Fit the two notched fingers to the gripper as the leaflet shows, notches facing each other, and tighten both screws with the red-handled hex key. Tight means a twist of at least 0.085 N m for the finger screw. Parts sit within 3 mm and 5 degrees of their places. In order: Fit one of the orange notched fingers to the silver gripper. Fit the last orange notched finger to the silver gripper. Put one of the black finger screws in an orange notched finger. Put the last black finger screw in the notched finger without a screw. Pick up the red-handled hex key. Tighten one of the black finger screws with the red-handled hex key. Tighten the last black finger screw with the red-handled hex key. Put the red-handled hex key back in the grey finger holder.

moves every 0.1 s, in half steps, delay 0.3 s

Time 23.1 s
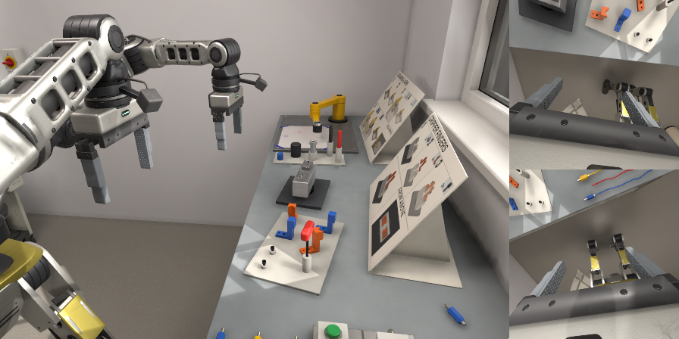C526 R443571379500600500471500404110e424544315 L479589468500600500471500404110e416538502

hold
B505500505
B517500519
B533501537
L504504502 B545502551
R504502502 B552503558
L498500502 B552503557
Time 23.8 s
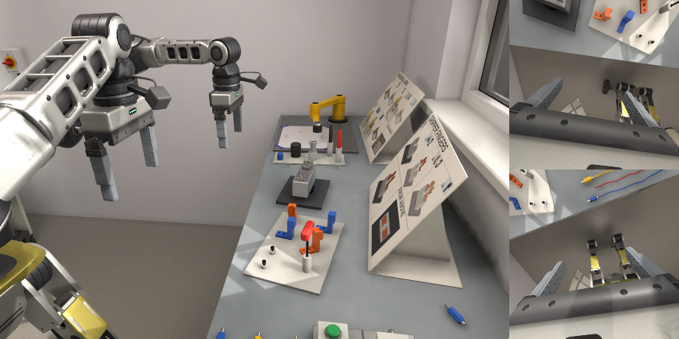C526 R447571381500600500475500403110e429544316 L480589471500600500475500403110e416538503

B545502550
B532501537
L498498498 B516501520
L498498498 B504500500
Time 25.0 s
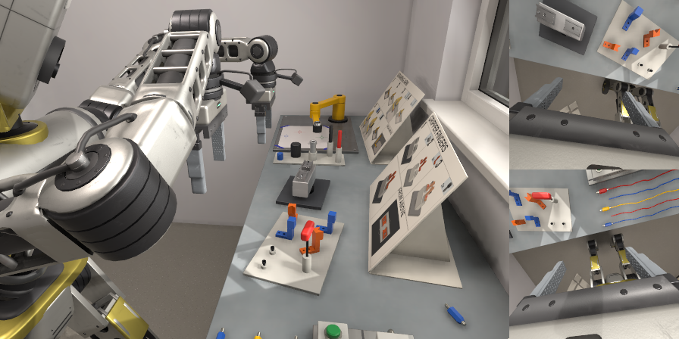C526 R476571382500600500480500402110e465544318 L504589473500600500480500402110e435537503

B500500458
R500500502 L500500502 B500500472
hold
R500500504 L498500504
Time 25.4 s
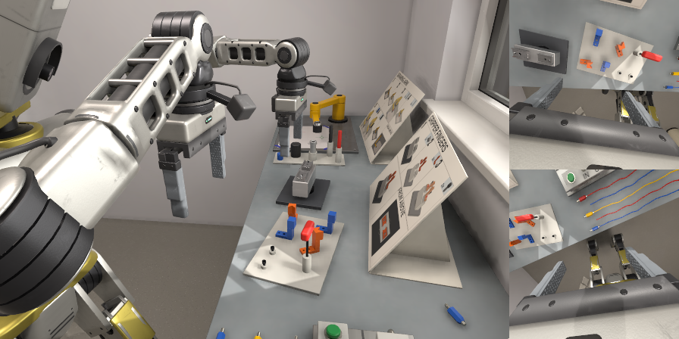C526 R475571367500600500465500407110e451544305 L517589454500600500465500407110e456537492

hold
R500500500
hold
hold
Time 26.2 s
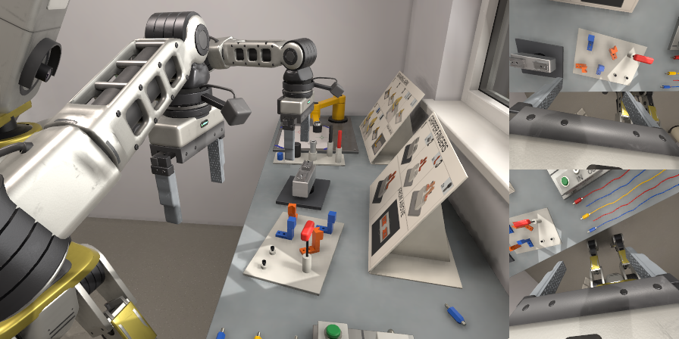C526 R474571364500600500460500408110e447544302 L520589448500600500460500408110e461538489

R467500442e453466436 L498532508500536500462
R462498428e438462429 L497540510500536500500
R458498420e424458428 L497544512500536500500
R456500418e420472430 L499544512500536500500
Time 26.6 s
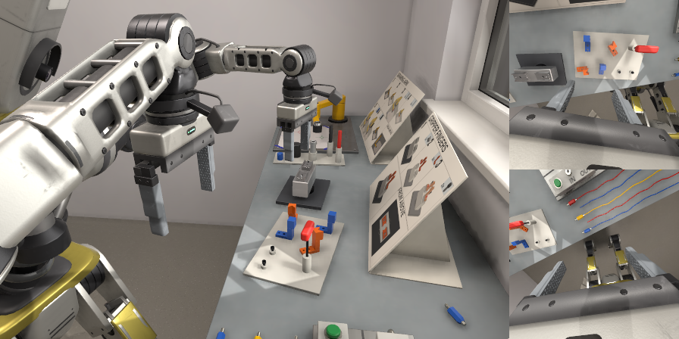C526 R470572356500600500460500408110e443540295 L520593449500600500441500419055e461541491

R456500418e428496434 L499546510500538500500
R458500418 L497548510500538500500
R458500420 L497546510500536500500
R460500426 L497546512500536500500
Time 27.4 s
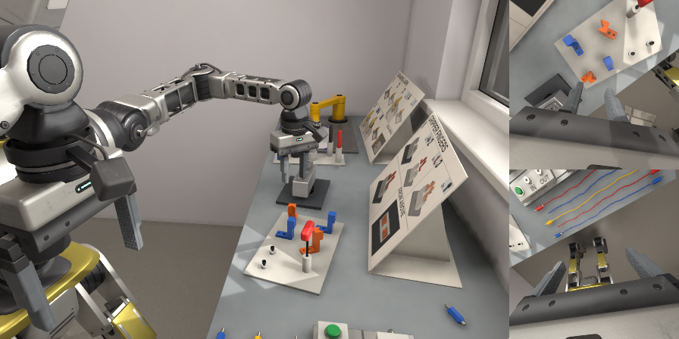C526 R451572322500600501460501408110e413537266 L519613454500600499407500464040e460557495

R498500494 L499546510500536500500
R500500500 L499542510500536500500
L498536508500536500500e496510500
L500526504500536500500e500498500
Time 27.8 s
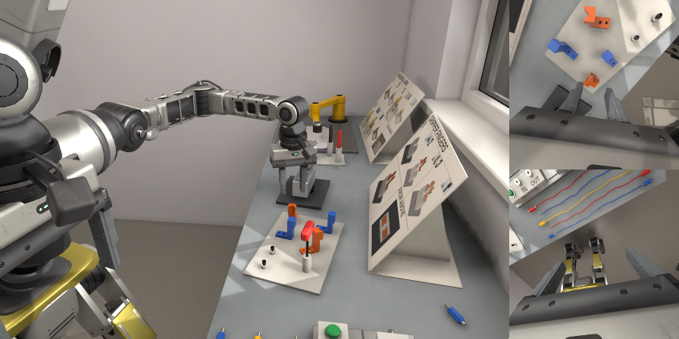C526 R448571315500600500460500408110e403537262 L518623456500600500400500491040e458568496

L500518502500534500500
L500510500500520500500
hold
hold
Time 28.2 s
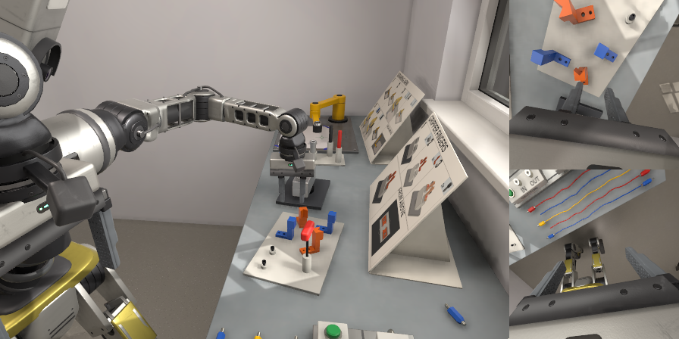C526 R448571315500600500460500408110e403536262 L518631458500600500402500519040e457572496

L508496494500488498500e508502496
L515492489502476498500e512518491
L525490483502470500500
L537492474500468500500
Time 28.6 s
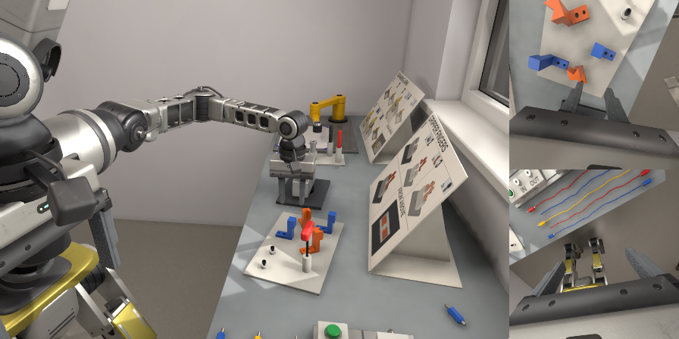C526 R448571315500600500460500408110e403537262 L518631457500600500403500523040e457572496

L537498472500466500500
L523506481500466500500
L512510491500476500500
L504506498500490500500
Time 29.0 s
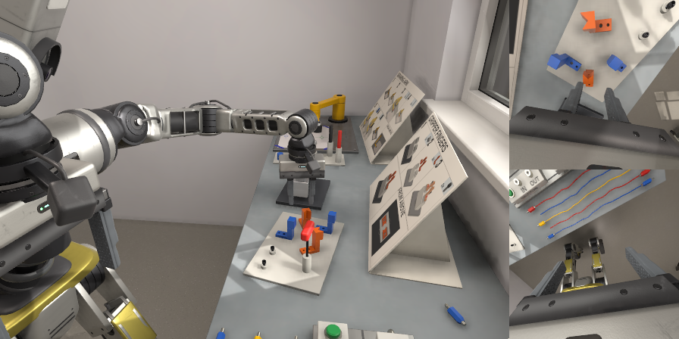C526 R448571315500600500460500408110e403536262 L525629453500600500400500500040e462581492

hold
L500502500
hold
hold
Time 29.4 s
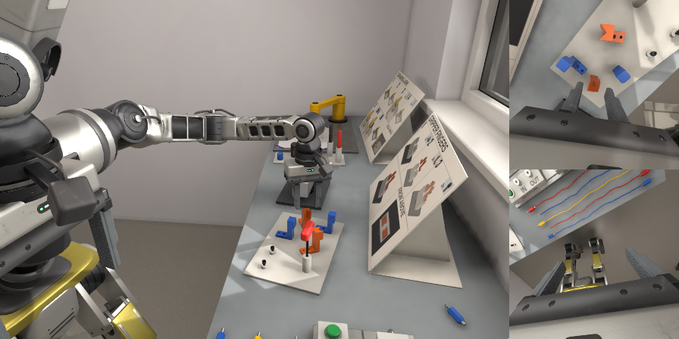C526 R448571315500600500460500408110e403536262 L527631451500600500401500486040e466587487

L500502500
L500514500500498500500
L500528500
L500532500
L500528500
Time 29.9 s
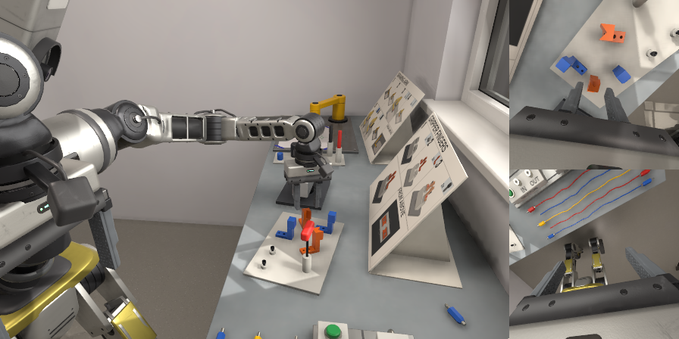C526 R448571315500600500460500408110e403536262 L527631451500600500401500486040e466587488

L500516500
L500506500
hold
hold
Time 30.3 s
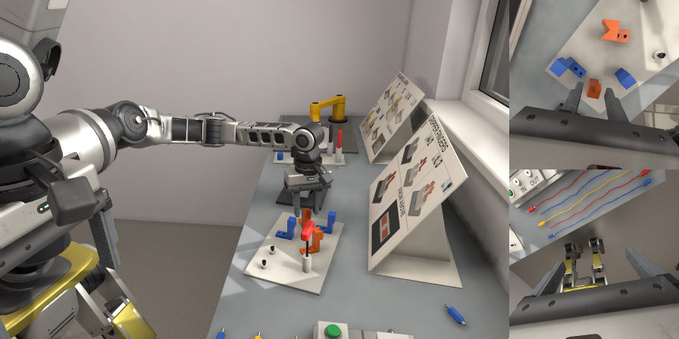C526 R448571315500600500460500408110e403536262 L527637451500600500401500485040e465589487

hold
L500500500500500500460
hold
hold
hold
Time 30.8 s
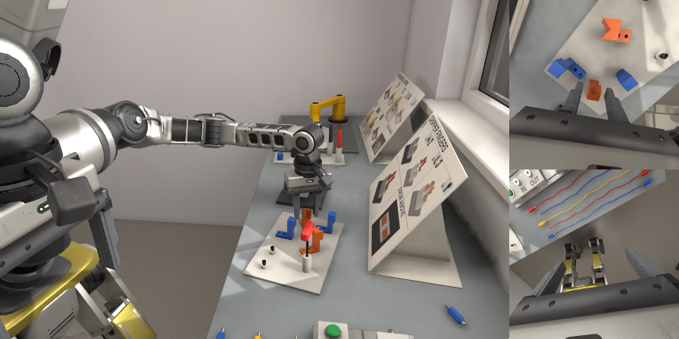C526 R448571315500600500460500408110e403536262 L527638451500600500401500485040e465589487

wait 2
L500490500
L502480504
L507466516500510498500
L514454529500520500500
L525446551500526500500
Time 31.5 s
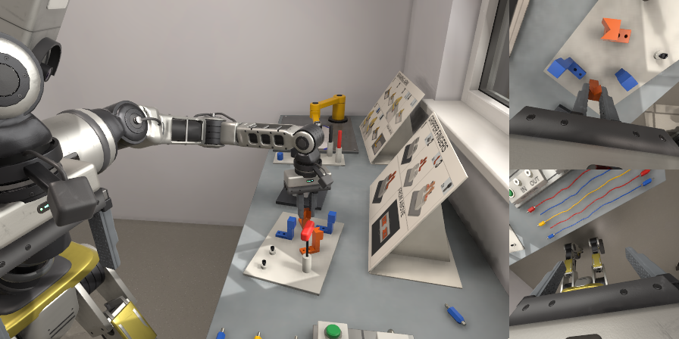C526 R448571315500600500460500408110e403536262 L527638451500600500401500485019e465589487

L532444566500526500500
L534446576500526500500
L536448580500526500500
L538452582502526500500
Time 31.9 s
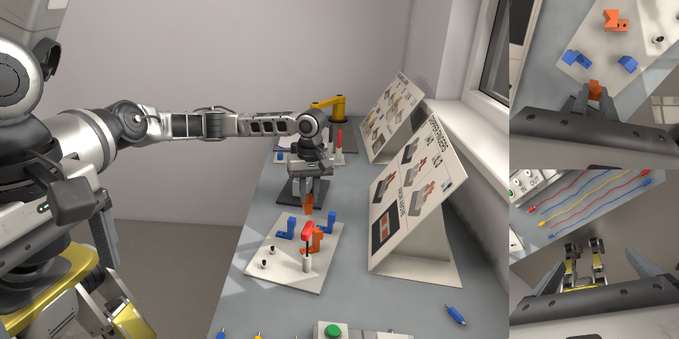C526 R448571315500600500460500408110e403536262 L530628458500600500400500498019e466584489

L538454580502526498500
L536462576502526498500
L532470568502526500500
L525482551502526500500
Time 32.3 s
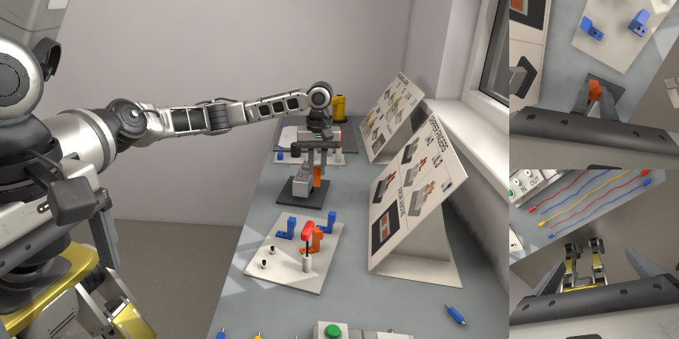C526 R448571315500600500460500408110e403536262 L537618473500600499401500515019e469580487

L516492535502524500500
L509498520502514500500
L504500506
hold
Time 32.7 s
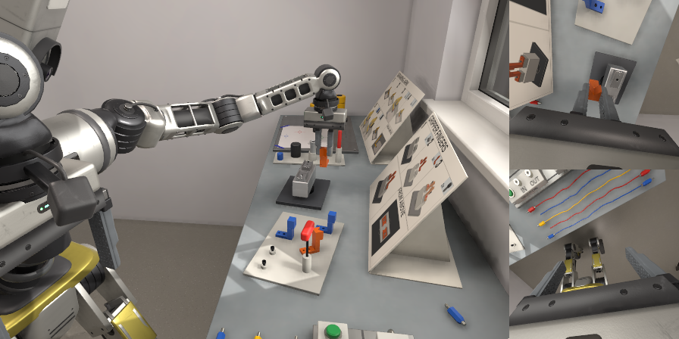C526 R448571315500600500460500408110e403536262 L544610490500600499407500537019e476576483

hold
B500500501
B500500511
L500500500500502500500 B500500526
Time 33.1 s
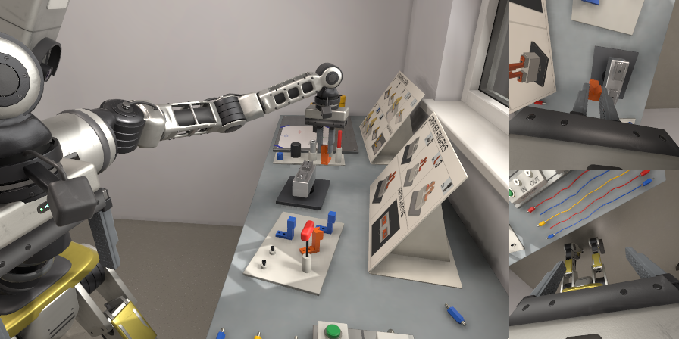C526 R448571315500600500460500408110e403536262 L546610492500600500409500542019e477575481

L498500502 B500500537
L498500504 B500500534
B500500518
L502500496
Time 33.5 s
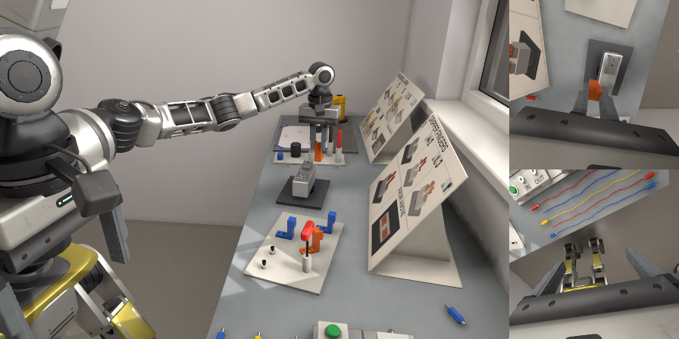C526 R452571318500600500465500406110e408536263 L540610500500600500408500539019e474575484

hold
hold
hold
L500510500
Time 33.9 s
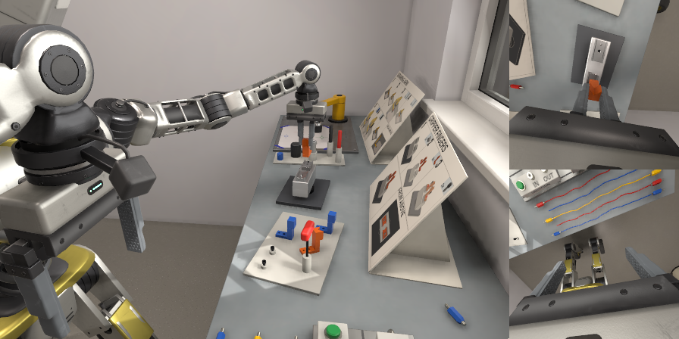C526 R455571321500600500469500405110e416536264 L534610507500600500406500534019e467575490

L500518500
L500522502
L500518502
L500512500
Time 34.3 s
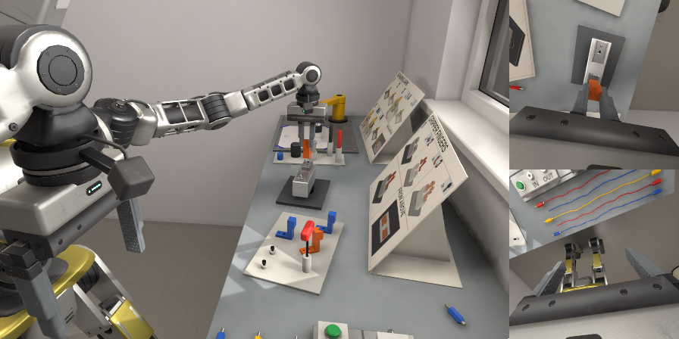C526 R455571321500600500469500405110e415536264 L534611507500600500406500534019e467575489

hold
hold
hold
L500504500
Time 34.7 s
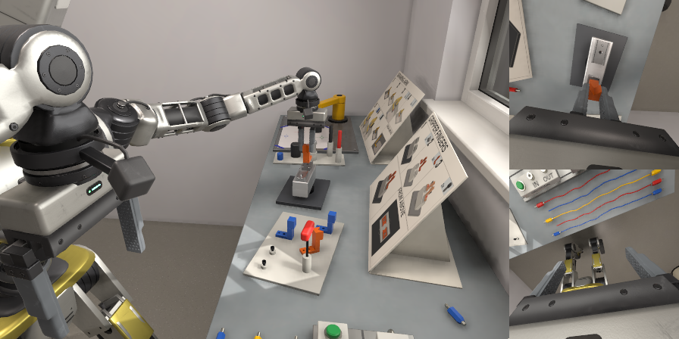C526 R455571321500600500469500405110e415536264 L534615507500600500406500534019e466577490

L498508500
L498510500
L500510500
L500512500
L500512500
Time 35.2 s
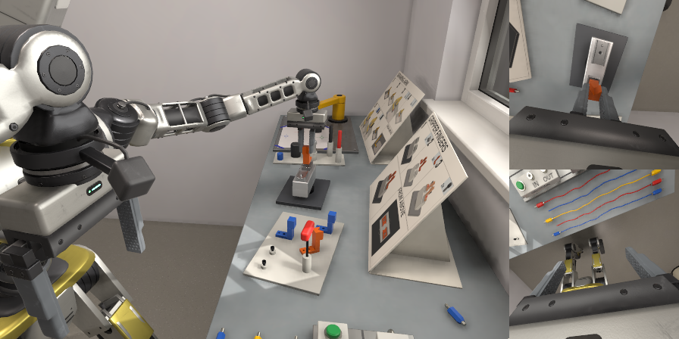C526 R455571321500600500469500405110e415536264 L534616507500600500406500534019e466577490

L500508500
hold
hold
L500502500500500500521
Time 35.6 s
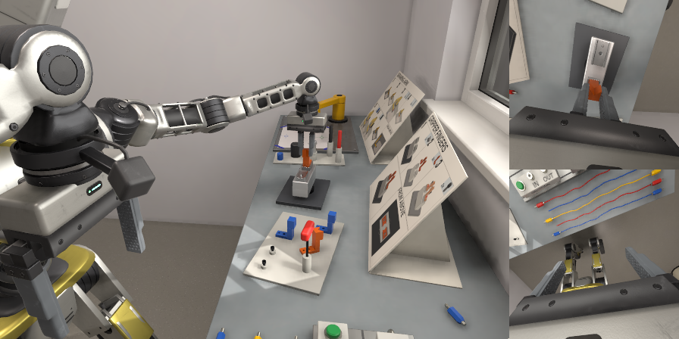C526 R455571321500600500469500405110e415536264 L534618507500600500406500534019e465578490

hold
hold
hold
hold
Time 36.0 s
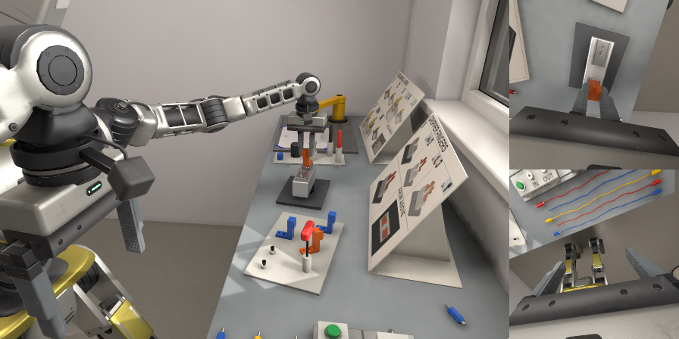C526 R455571321500600500469500405110e415536264 L534618507500600500406500534035e465578490

hold
L500488500
L500478498500496500500
L500474492500484500500
L499474480500470500500
L498482464500462500500
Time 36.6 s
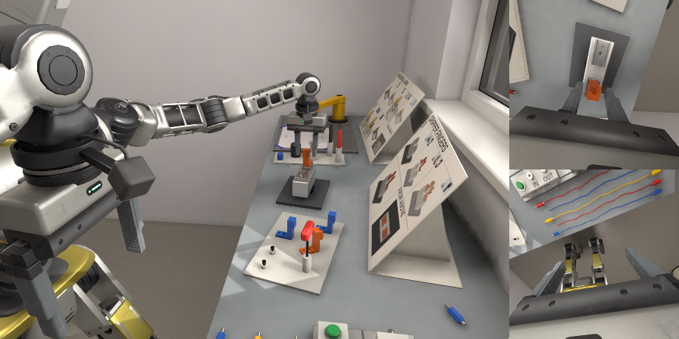C526 R455571321500600500469500405110e415536264 L534618507500600500406500534040e465578490

L497490452500462500500
L497498446500462500500
L497502446500462500500e496506502
L497504446498462500500e494500504
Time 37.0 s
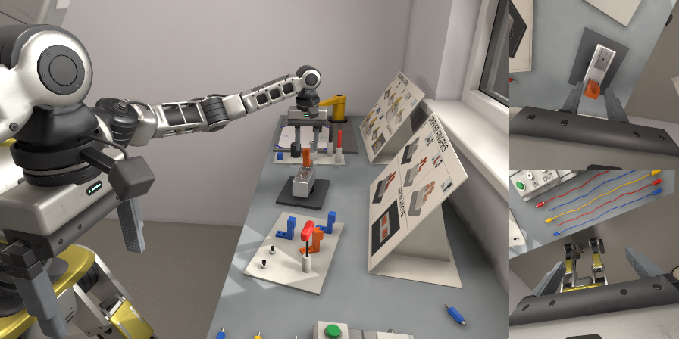C526 R455571321500600500469500405110e415536264 L534612503500600500401500515040e465578490

L497506446498462500500e496498504
L497508446500462500500
L499508446500462500500
L499510446498462500500e506506494
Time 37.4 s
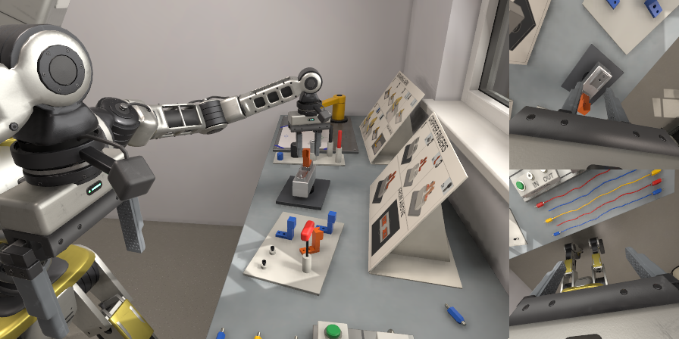C526 R455571321500600500469500405110e415536264 L533612491500600501401500486040e464579491

L497512446498462500500e502500498
L497510448500460500500e504502496
L497512448500462500500e508508492
L497512446500462500500e510504491
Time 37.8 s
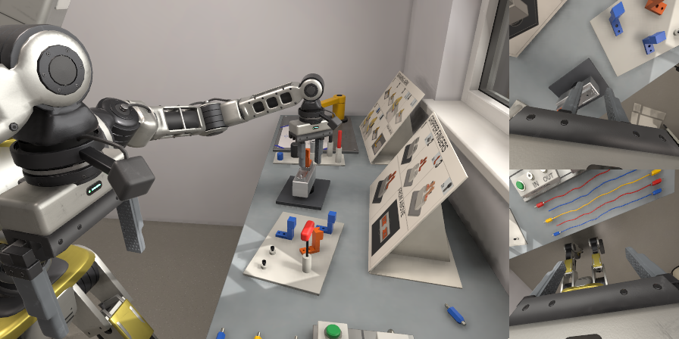C526 R455571321500600500469500405110e415536264 L533614479500600501409500458040e465581490

L497514446498462500500e510502491
L497514448498462500500e511514485
L497514448500462500500e513518481
L497516448500462500500e513514483
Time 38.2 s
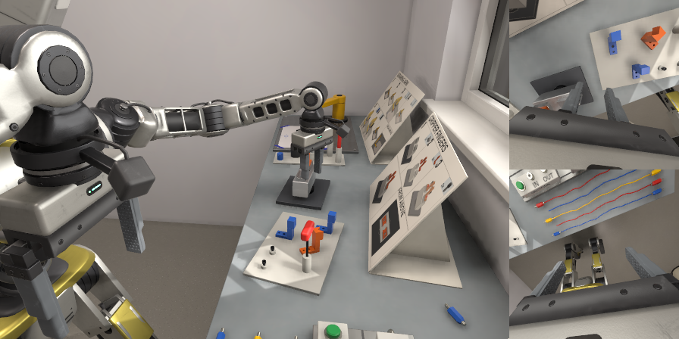C526 R455571321500600500469500405110e415537264 L532617467500600501425501434040e466581489

L497516448500462500500e515504485
L499516448498462500500e515506483
L499514448498462500500
L497518448500462500500
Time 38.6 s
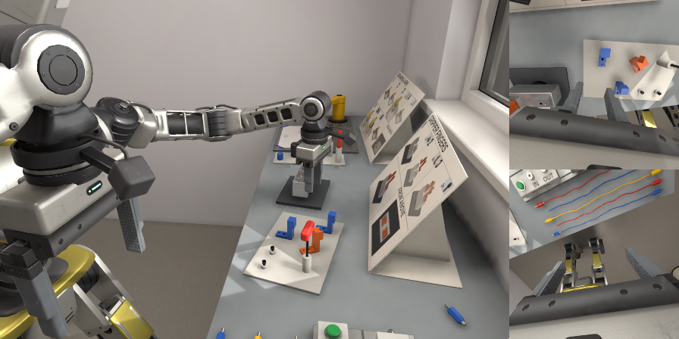C526 R455571321500600500469500405110e415536264 L532620455500600501447501415040e469584485

L497518448500462500500
L497520450500462500500e515508479
L497520450500462500500e515502481
L498518454500462500500
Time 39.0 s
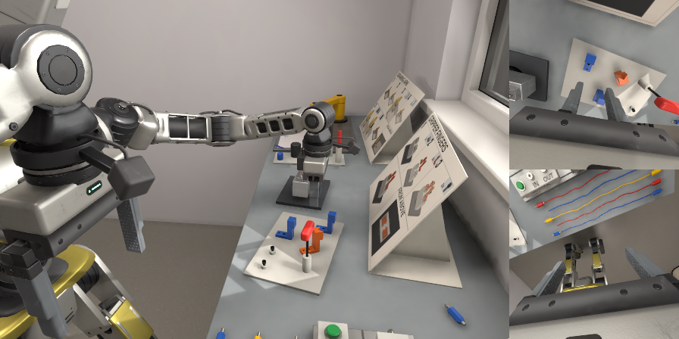C526 R455571321500600500469500405110e415536264 L531624444500600500474500403040e472587481

L498518462500462500500
L499518474500462500500
L499514484498464500500
L500508492498478500500
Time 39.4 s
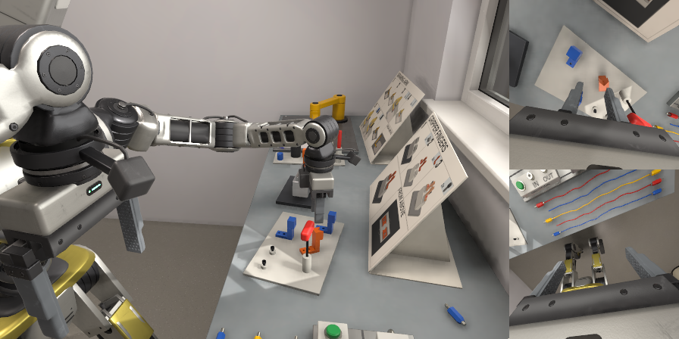C526 R455571321500600500469500405110e415536264 L531628433500600501503501400040e475589476

hold
hold
L500516500500498500500
L500530500
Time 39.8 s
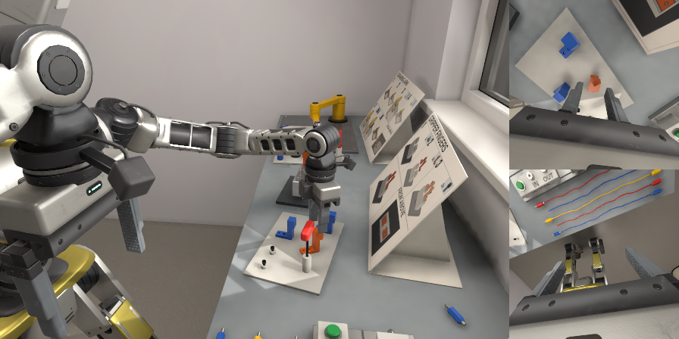C526 R455571321500600500469500405110e415536264 L530631429499600500526500404040e476592473

L500534500500498500500
L500526500
L500516500
hold
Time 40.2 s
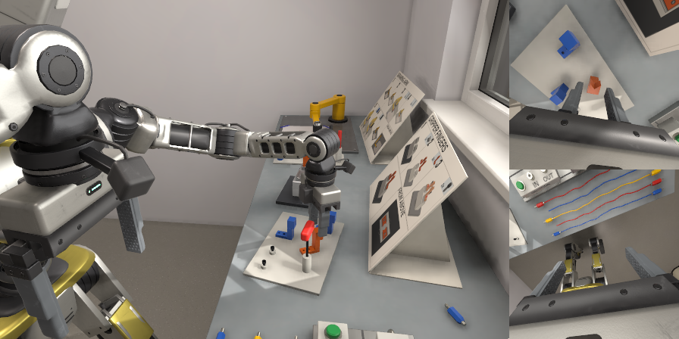C526 R455571321500600500469500405110e415536264 L530634429499600500528500404040e475593473

L500502500
hold
hold
hold
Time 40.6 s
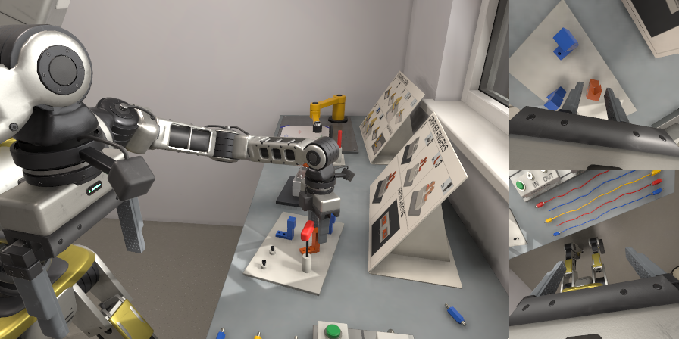C526 R455571321500600500469500405110e415536264 L530638429499600500529500404040e475594473

L502500500500500498460
hold
hold
hold
hold
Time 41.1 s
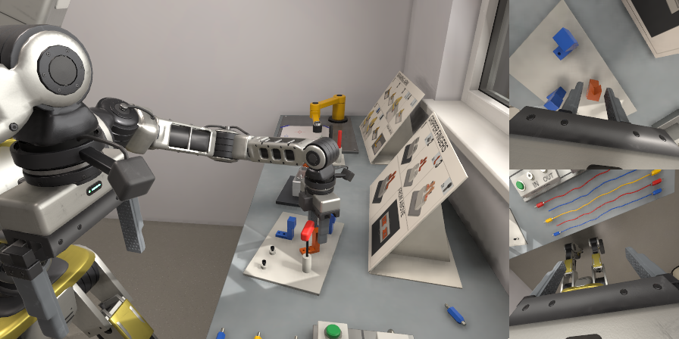C526 R455571321500600500469500405110e415536264 L531638429500600500529500404040e475594473

hold
L498490500
L498478502500498500500
L500458508500486500500
L501442518500472500500
L500436544500466502500e499458528
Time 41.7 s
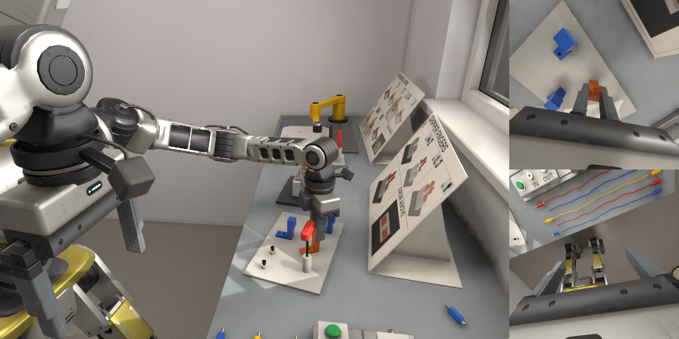C526 R455571321500600500469500405110e415536264 L530638429500600500529500404019e475594473

L502436570500466502500e488450543
L501444588500464500500e478460545
L501456596500464500500e472468544
L501466602500466500500
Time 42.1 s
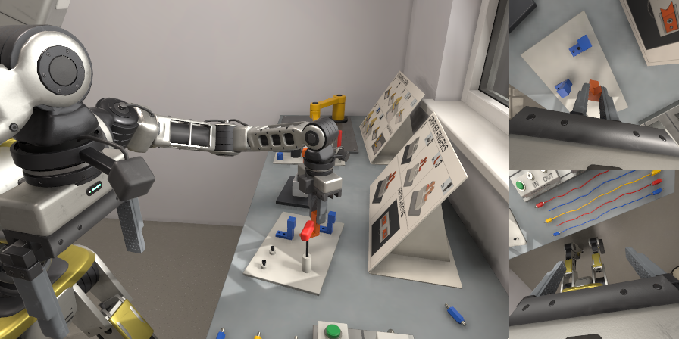C526 R455571321500600500469500405110e415537264 L531626434500600500545500411019e475589476

L501474604500466500500
L500482606502466500500
L502486606502466500500
L502490606500466500500
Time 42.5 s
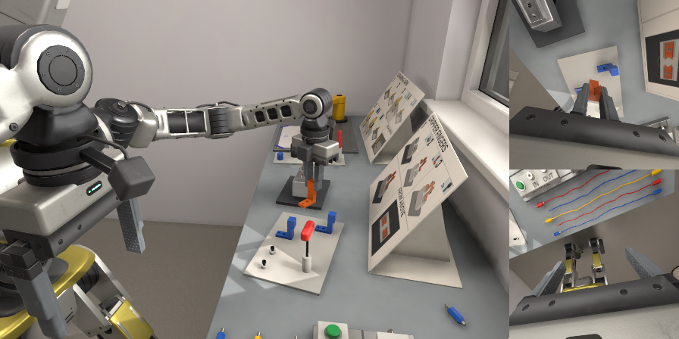C526 R455571321500600500469500405110e415536264 L531616454500600500567500426019e469581486

L501494604500466500500
L501500596502466500500
L500506584502468500500
L501510562500480500500
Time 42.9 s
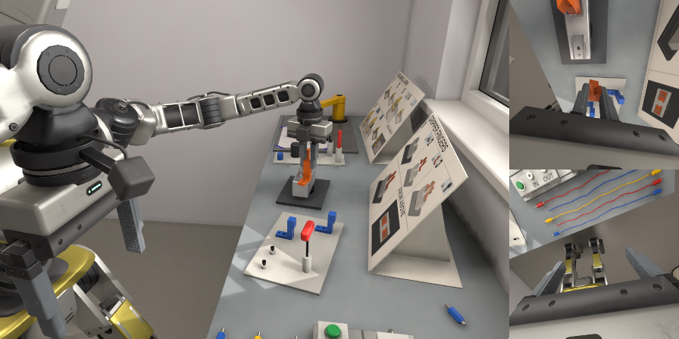C526 R455571321500600500469500405110e415536264 L531613478500600500584500446019e463576493

L500510540
L501506520
L500504506502500500500
hold
